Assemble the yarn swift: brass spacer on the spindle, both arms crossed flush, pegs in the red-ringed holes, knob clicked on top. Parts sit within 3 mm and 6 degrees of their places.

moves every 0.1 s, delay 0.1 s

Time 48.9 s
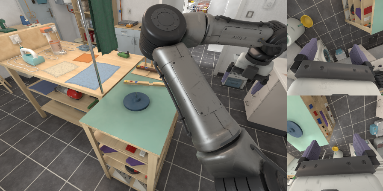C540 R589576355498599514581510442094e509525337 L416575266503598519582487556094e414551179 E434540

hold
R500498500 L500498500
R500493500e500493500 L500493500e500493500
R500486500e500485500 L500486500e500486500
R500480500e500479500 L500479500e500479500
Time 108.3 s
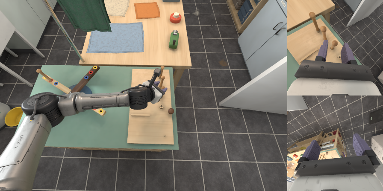C566 R650568200512599507476510403094e604517267 L521649327559559555568500427039e414613286 E502566

L509532507
L509532507
L507528506
L506523506
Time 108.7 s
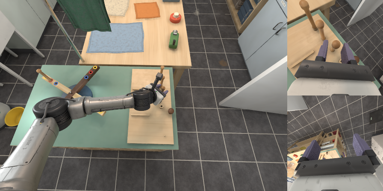C566 R650568200512599507476510403094e604517267 L525660329559559555568500427039e419617285 E502566

L505520504
L504515504
L502512503
L502509502
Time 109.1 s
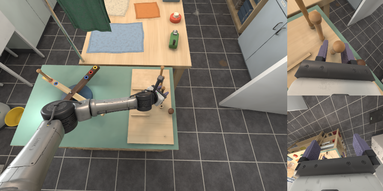C566 R650568200512599507476510403094e604517267 L527668331559559555568500427039e423621283 E502566

L502506501500501500500
L501503501
hold
hold
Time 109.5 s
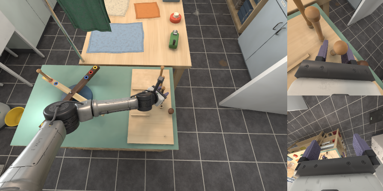C566 R650568200512599507476510403094e604517267 L527670332559559555568500426039e424622283 E502566

L500500500500500500461
hold
hold
hold
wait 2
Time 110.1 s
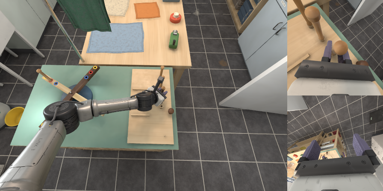C566 R650568200512599507476510403094e604517267 L527670332559559555568500426014e424622283 E502566

hold
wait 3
L500494500e499500499
L500487500
L499478500500499500500
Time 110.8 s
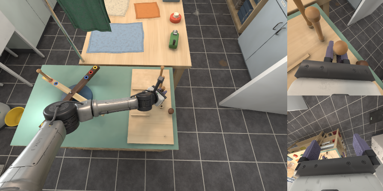C566 R650568200512599507476510403094e604517267 L527669332559559555568500426013e424622283 E502566

L495471499
L485467496500496500500
L472468493500493500500
L459479489500490500500
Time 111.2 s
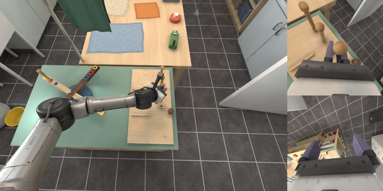C566 R650568200512599507476510403094e604517267 L523657331557559557571500429013e416617284 E502566

L450491487500488500500
L446497486500486500500
L445498486500486500500
L445498486500486500500
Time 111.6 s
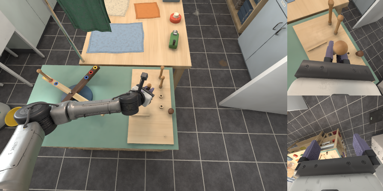C566 R650568199512599507476510403094e604517267 L505652326548559565581500441013e403618278 E502566

L445498486500486500500
L445497486500486500500
L445497486500486500500
L445498485500486501500
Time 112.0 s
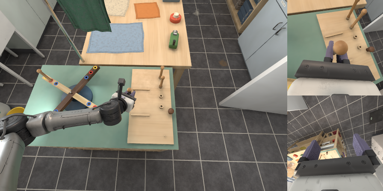C566 R650568200512599507476510403094e604517267 L479651319532559574592500461013e383616265 E502566

L445498485500486500500
L445497486500486500500
L445497485500486500500
L445497485500486500500
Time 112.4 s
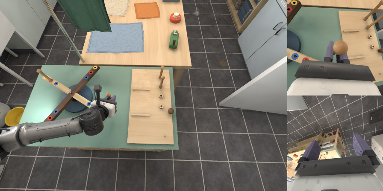C566 R650568199512599507476510403094e604517267 L455650313516559579598500480013e368611252 E502566

L445498485500486500500
L445497485500486501500
L445497485500487501500
L445497485500487500500
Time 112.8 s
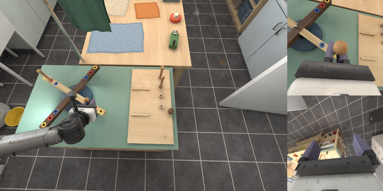C566 R650568200512599507476510403094e604517267 L432648307500559580600500500013e357601238 E502566

L445497485500486500500
L445497484500486500500
L445497484500486500500
L445497484500486500500
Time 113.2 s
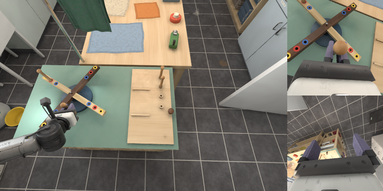C566 R650568199512599507476510403094e604517267 L409647300485559579598500519013e349587226 E502566

L447498485500487500500
L455502487500489500500
L466506490500492501500
L481509494
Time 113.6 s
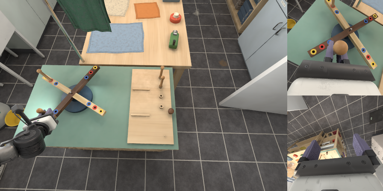C566 R650568200512599507476510403094e604517267 L389647294471559575593500536013e346575218 E502566

L491508497
hold
hold
L500500500
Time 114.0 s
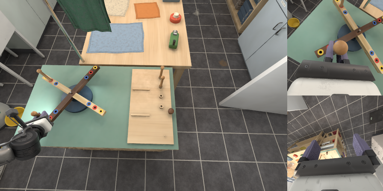C566 R650568199512599507476510403094e604517267 L385650293469559575593500538013e346575218 E502566

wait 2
L495502503500499499500
L490505506
L486508509
L486511510
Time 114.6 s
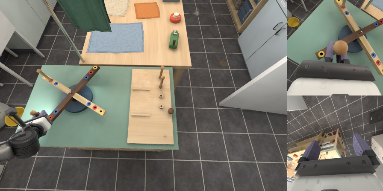C566 R650568200512599507476510403094e604517267 L381651295469559574592500539013e346575218 E502566

L491511507
L497510502
L499509498502500499500
L499508497504500498500
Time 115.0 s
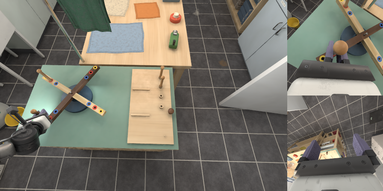C566 R650568200512599507476510403094e604517267 L379655297469559575592499538013e346577219 E502566

L499507497505500497500
L499507498504500497500
L499508498503500498500
L499508499503500498500
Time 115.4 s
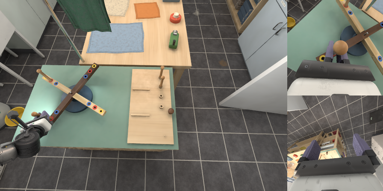C566 R650568200512599507476510403094e604517267 L378659296472555579592493538013e347579219 E502566

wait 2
L500501499
hold
L500502499
L500505500
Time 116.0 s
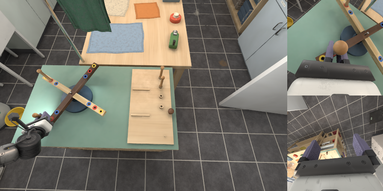C566 R650568200512599507476510403094e604517267 L378660296472554580592491538013e347580219 E502566

L500508500
L500509500
L500509500500500500500
hold
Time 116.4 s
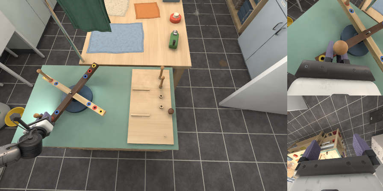C566 R650568200512599507476510403094e604517267 L378662296473554580592491538013e347581219 E502566

hold
hold
L501499499497500501500
L501494500496500502500
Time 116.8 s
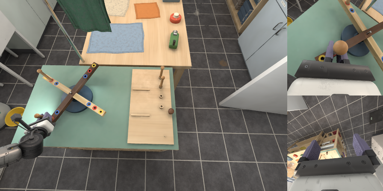C566 R650568200512599507476510403094e604517267 L378663296472554580592491538013e347582219 E502566

L501492501495500503500
L501493501495500503500
L501494501496500502500
L500496502498500501500
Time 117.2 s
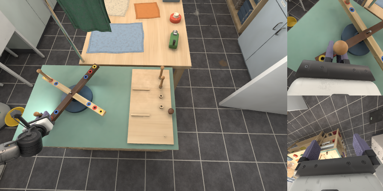C566 R650568200512599507476510403094e604517267 L379660297470558576592497538013e347580219 E502566

L500497502498500501500
L500497501498500501523
hold
hold
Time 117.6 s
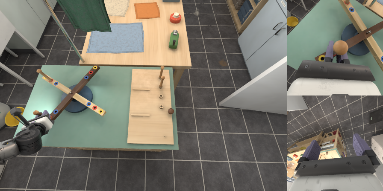C566 R650568200512599507476510403094e604517267 L379659297469560574592499538013e347579220 E502566

hold
hold
hold
hold
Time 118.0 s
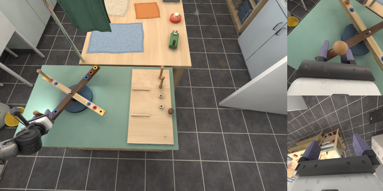C566 R650568200512599507476510403094e604517267 L379659297469560574592499538036e347579220 E502566

hold
L502495495
L505490490
L507485485
L508481482500500500503
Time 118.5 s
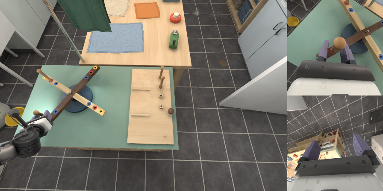C566 R650568200512599507476510403094e604517267 L381655293470559574592499538036e346576218 E502566

L509475483
L512472489500502500500
L521472504500505500500
L531477519501508500503
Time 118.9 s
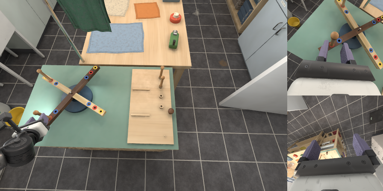C566 R650568200512599507476510403094e604517267 L385645289471560575593500537039e345570215 E502566

L541486530501511500500
L546495534501512500500
L548500536501513500500
L547501535501513500500e513537533
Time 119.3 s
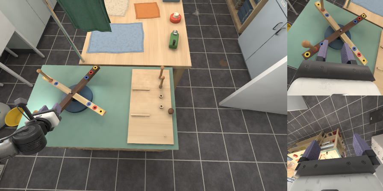C566 R650568200512599507476510403094e604517267 L402640301483559579598499522039e347579221 E502566

L547501535501513500500e515532535
L547500535501513500500
L547501535501513500500
L547501534501513499500
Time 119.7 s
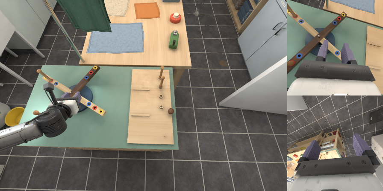C566 R650568199512599507476510403094e604517267 L424641317500558582600499501039e356597239 E502566

L548501533501513499500
L549500531501513500500
L551500528501513500500
L552501525501513500500
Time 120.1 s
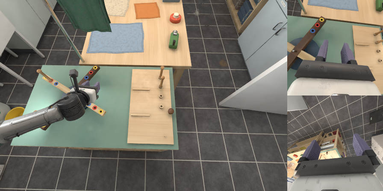C566 R650568200512599507476510403094e604517267 L442641329513557581599499484039e364604250 E502566

L554501522501513500500
L555501519501513500500
L556501514500513499500
L557501511500513499500
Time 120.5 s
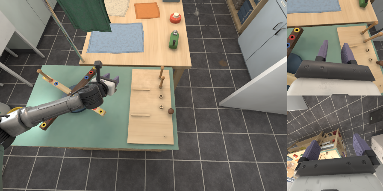C566 R650568200512599507476510403094e604517267 L468642339530556577593499464039e381610268 E502566

L558501508501513500500
L558501505501513500500
L558501502501513500500
L558501501501513500500
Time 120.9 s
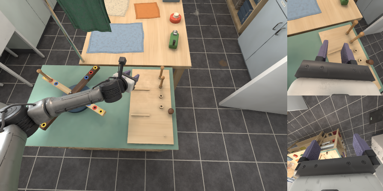C566 R650568200512599507476510403094e604517267 L493642341544555571585500447039e396612278 E502566

L558500500501513500500
L556501500500512500500
L548505501500510500500
L537508501500507499500
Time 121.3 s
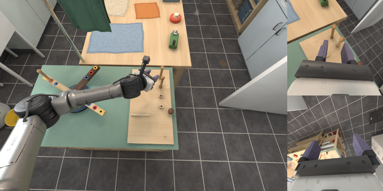C566 R650568200512599507476510403094e604517267 L516643341556554563574500433039e413612286 E502566

L521509501501504499500
L509508501500502500500
L501506501
L500501500500500500500
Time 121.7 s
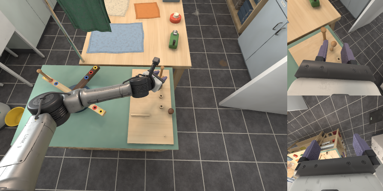C566 R650568200512599507476510403094e604517267 L522646342558554560572500430039e418612287 E502566

hold
hold
hold
L501506502
L503514504
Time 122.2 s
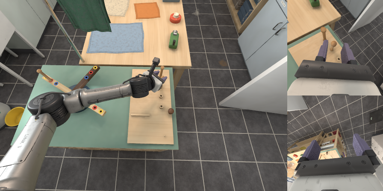C566 R650568200512599507476510403094e604517267 L522647342558554561572500431039e418613287 E502566

L506525506
L507531508
L508532508
L507528508
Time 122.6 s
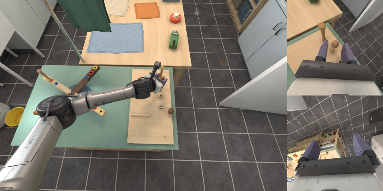C566 R650568199512599507476510403094e604517267 L525659345558554560572500430039e424618285 E502566

L506523506
L504520505
L503515504
L502512503
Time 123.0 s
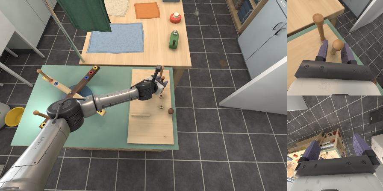C566 R650568200512599507476510403094e604517267 L527667348558554561572500431039e429621284 E502566

L502508502
L502506502
L501503501
hold
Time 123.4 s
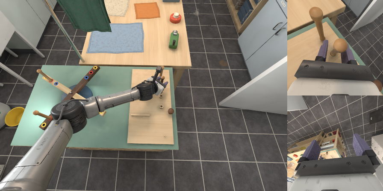C566 R650568200512599507476510403094e604517267 L528670348558554561572500430039e431622284 E502566

hold
L500500500500500500461
hold
hold
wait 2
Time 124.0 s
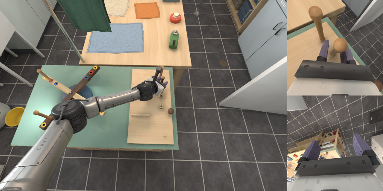C566 R650568200512599507476510403094e604517267 L528670348558554561572500430030e431622283 E502566

hold
hold
hold
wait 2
L500494500
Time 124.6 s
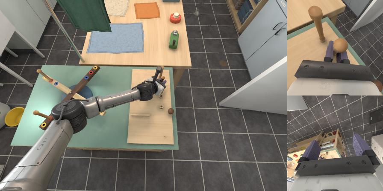C566 R650568200512599507476510403094e604517267 L528670348558554561572500430013e431622283 E502566

L499488500e495499501
L494481501500499500500e490496502
L487478502500497499500e484493503
L472480505500494499500e474494500
